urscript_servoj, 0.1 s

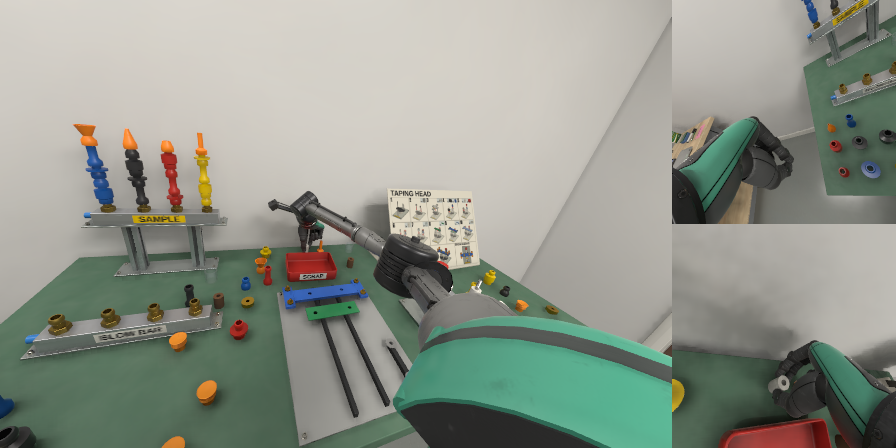R joints 82 54 -65 53 43 -73 62, 640 -570 24, 0 0 -100, 50 -87 0, 15, tips 15 32 124, 24 62 125, 6 62 125, -10 40 63, -21 39 56. L joints 125 65 -93 112 84 -75 39, 525 223 214, -1 1 -100, -99 17 1, 0, tips 12 -38 123, 19 -47 124, 6 -44 68, -10 -41 60, -22 -40 55. Torso joints 202. Base. Head -50 17. Camera 142 -71 431, 55 -73 -40, -75 -64 13
servoj([1.4379, 0.9368, -1.1371, 0.9283, 0.7565, -1.2703, 1.0741]) # right
rq_move(215) # right
set_thumb([0.015, 0.032, 0.124]) # right
set_index([0.024, 0.062, 0.125]) # right
set_middle([0.006, 0.062, 0.125]) # right
set_ring([-0.010, 0.040, 0.063]) # right
set_little([-0.021, 0.039, 0.056]) # right
servoj([2.1835, 1.1371, -1.6315, 1.9595, 1.4673, -1.3139, 0.6887]) # left
rq_move(255) # left
set_thumb([0.012, -0.038, 0.123]) # left
set_index([0.019, -0.047, 0.124]) # left
set_middle([0.006, -0.044, 0.068]) # left
set_ring([-0.010, -0.041, 0.060]) # left
set_little([-0.022, -0.040, 0.055]) # left
set_torso([0.202])
set_base([0.000, 0.000, 0.0000])
set_head([-0.8710, 0.2983])

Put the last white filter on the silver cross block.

rq_move(255) # right
set_thumb([0.016, 0.039, 0.122]) # right
set_index([0.023, 0.058, 0.124]) # right
set_middle([0.006, 0.060, 0.124]) # right
set_ring([-0.010, 0.040, 0.060]) # right
set_little([-0.021, 0.039, 0.055]) # right
set_thumb([0.013, -0.041, 0.122]) # left
set_index([0.019, -0.050, 0.124]) # left
set_middle([0.006, -0.044, 0.067]) # left
set_little([-0.021, -0.040, 0.055]) # left
set_base([0.000, 0.000, 0.0001])
set_head([-0.8694, 0.2986])
